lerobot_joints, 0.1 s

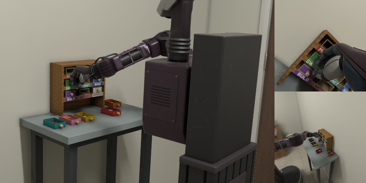R joints 114 38 -123 110 24 -64 106, 622 -127 985, 54 -4 -84, 84 -7 55, 10, tips 13 27 104, 20 50 104, 5 49 104, -8 34 55, -18 33 50. Torso joints 578. Base. Camera -572 975 1297, 61 -77 -20, -78 -63 5
{"j1.pos": 113.6, "j2.pos": 37.6, "j3.pos": -123.4, "j4.pos": 110.0, "j5.pos": 24.0, "j6.pos": -63.7, "j7.pos": 106.4, "grip.pos": 12, "thumb_x.pos": 12.7, "thumb_y.pos": 27.0, "thumb_z.pos": 104.3, "index_x.pos": 19.5, "index_y.pos": 49.6, "index_z.pos": 104.3, "middle_x.pos": 5.0, "middle_y.pos": 49.4, "middle_z.pos": 104.1, "ring_x.pos": -7.9, "ring_y.pos": 34.0, "ring_z.pos": 55.4, "little_x.pos": -18.3, "little_y.pos": 32.8, "little_z.pos": 49.7, "t1.pos": 577.7, "forward.pos": 0.0, "left.pos": 0.0, "turn_left.pos": 0.0}

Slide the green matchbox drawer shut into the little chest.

{"j1.pos": 114.2, "j2.pos": 39.0, "j3.pos": -123.1, "j4.pos": 115.2, "j5.pos": 24.5, "j6.pos": -66.7, "j7.pos": 106.5, "grip.pos": 18, "thumb_x.pos": 12.8, "thumb_y.pos": 26.2, "thumb_z.pos": 104.4, "index_x.pos": 20.5, "index_y.pos": 53.6, "index_z.pos": 105.3, "middle_x.pos": 6.0, "middle_y.pos": 54.3, "middle_z.pos": 105.1, "ring_x.pos": -7.9, "ring_y.pos": 34.0, "ring_z.pos": 55.5, "little_x.pos": -18.2, "little_y.pos": 32.9, "little_z.pos": 49.8, "t1.pos": 577.8, "forward.pos": 0.1, "left.pos": 0.1, "turn_left.pos": 0.0}
